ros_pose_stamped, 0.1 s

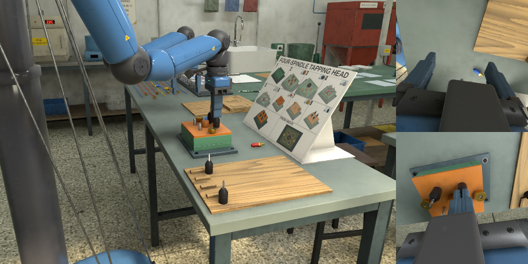R 452 73 117, 1 0 -100, 17 -98 0, 3. L 390 434 116, 0 0 -100, 98 20 0, 94. Base. Camera 252 -948 415, 13 94 -33, 99 -14 0
right_pose: {position: {x: 0.4515, y: 0.0728, z: 0.1170}, orientation: {x: 0.996, y: 0.087, z: 0.003, w: 0.000}}
right_gripper: {position: 0.0034}
left_pose: {position: {x: 0.3903, y: 0.4338, z: 0.1157}, orientation: {x: 0.633, y: 0.774, z: -0.001, w: 0.003}}
left_gripper: {position: 0.0936}
base: {forward: 0.0000, left: 0.0000, turn_left: 0.000}

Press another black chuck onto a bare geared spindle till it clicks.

right_pose: {position: {x: 0.4512, y: 0.0722, z: 0.1024}, orientation: {x: 0.996, y: 0.087, z: -0.002, w: 0.001}}
right_gripper: {position: 0.0003}
left_pose: {position: {x: 0.3925, y: 0.4343, z: 0.1144}, orientation: {x: 0.634, y: 0.773, z: -0.002, w: 0.001}}
